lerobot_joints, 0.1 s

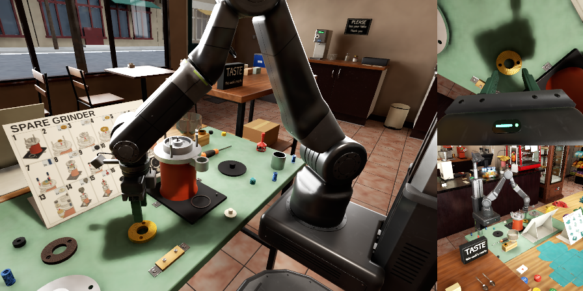R joints -52 44 91 0 45 7, 407 345 79, 0 0 -100, 72 -70 0, 51. Torso joints 407. Base. Camera -53 606 515, 56 -71 -43, -77 -64 5
{"j1.pos": -52.5, "j2.pos": 44.0, "j3.pos": 90.6, "j4.pos": -0.2, "j5.pos": 45.4, "j6.pos": 6.9, "grip.pos": 47, "t1.pos": 407.4, "forward.pos": 0.0, "left.pos": 0.0, "turn_left.pos": 0.0}

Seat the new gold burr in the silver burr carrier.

{"j1.pos": -52.6, "j2.pos": 46.1, "j3.pos": 91.0, "j4.pos": 0.0, "j5.pos": 42.6, "j6.pos": 7.0, "grip.pos": 47, "t1.pos": 407.6, "forward.pos": -0.2, "left.pos": -0.1, "turn_left.pos": 0.0}
